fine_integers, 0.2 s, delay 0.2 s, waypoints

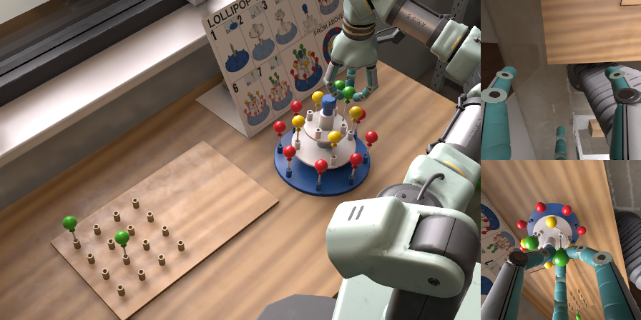R 190 -664 989, 0 0 -100, -12 99 0, 20, tips 0 -17 146, 16 9 146, -16 9 146. L 414 180 1103, 0 0 -100, 0 -100 0, 142, tips 0 82 147, 71 -41 147, -71 -41 147. Base. Camera 87 348 1887, 21 -64 -74, -95 -31 0
18985,-66450,98941,1954,-31311,68,1973,0,-1722,14577,1627,901,14575,-1552,867,14612,41447,18005,110291,-31406,-8,30,14210,0,8201,14656,7110,-4105,14653,-7109,-4104,14653,0,0,0

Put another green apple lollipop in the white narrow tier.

18997,-66357,98175,2032,-31347,-15,612,0,-1073,14322,731,451,14135,-590,335,14155,41440,18057,110289,-31417,-7,32,14210,0,8202,14656,7110,-4105,14653,-7109,-4104,14653,14,-5,7
